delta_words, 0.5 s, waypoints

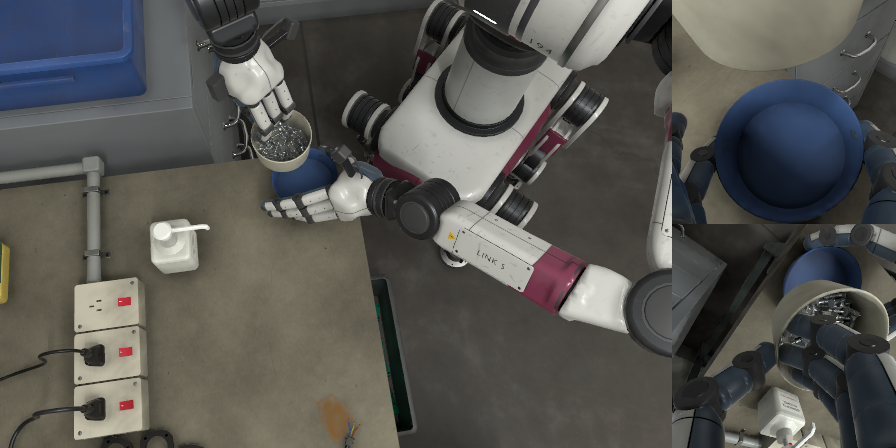R -92 745 427, 11 98 -14, 76 -18 -63, 0, tips 0 -13 144, 23 9 147, 0 2 144, -23 12 147. L -30 855 384, -76 50 42, 55 15 82, 125, tips 0 62 147, 23 -87 140, 0 -81 144, -23 -52 151. Camera 1640, 2 94 33, 100 -2 0

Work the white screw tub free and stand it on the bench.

R left 20 up 8 near 89 cw 13t500527485i500483492m500490495r500481491 L right 0 close 15t500495501i500500500m500501500r500510500
